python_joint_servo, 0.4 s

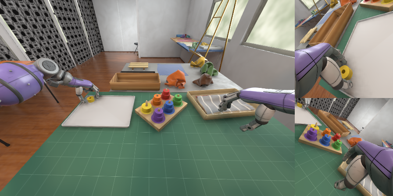R joints 113 99 -62 139 -96 53 -156, 433 -274 122, 16 7 -98, 92 36 18, 60, tips 15 9 125, 21 84 125, 4 84 125, -13 85 122. L joints 118 51 -75 60 106 -65 -44, 663 323 22, 0 0 -100, -69 72 0, 49, tips 15 -15 124, 24 -79 125, 6 -79 126, -10 -40 66. Torso joints 246. Base. Head 0 37. Camera 219 0 361, 80 0 -60, 0 -100 0
right.servo_j([1.973, 1.732, -1.085, 2.425, -1.671, 0.926, -2.715])
right.gripper.move(0.060)
right.move_thumb(0.015, 0.009, 0.125)
right.move_index(0.021, 0.084, 0.125)
right.move_middle(0.004, 0.084, 0.125)
right.move_ring(-0.013, 0.085, 0.122)
left.servo_j([2.055, 0.899, -1.316, 1.050, 1.848, -1.135, -0.761])
left.gripper.move(0.049)
left.move_thumb(0.015, -0.015, 0.124)
left.move_index(0.024, -0.079, 0.125)
left.move_middle(0.006, -0.079, 0.126)
left.move_ring(-0.010, -0.040, 0.066)
torso.move(0.246)
base.move(0.000, 0.000, 0.000)
head.move(0.000, 0.649)

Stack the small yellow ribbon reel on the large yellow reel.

right.move_thumb(0.015, 0.010, 0.125)
left.gripper.move(0.037)
left.move_thumb(0.015, -0.020, 0.124)
left.move_index(0.024, -0.073, 0.125)
left.move_middle(0.006, -0.072, 0.125)
left.move_ring(-0.010, -0.041, 0.065)
head.move(0.002, 0.649)
